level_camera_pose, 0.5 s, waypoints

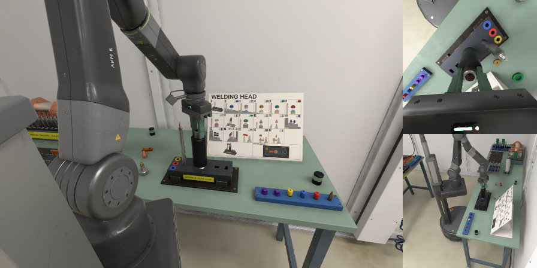R -30 304 588, 0 100 0, -63 0 78, 27. Base. Camera 504, -3 46 89, 100 6 0
R493576397500600500437500578027 B500500500

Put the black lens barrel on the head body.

R493578397500600500441500581016
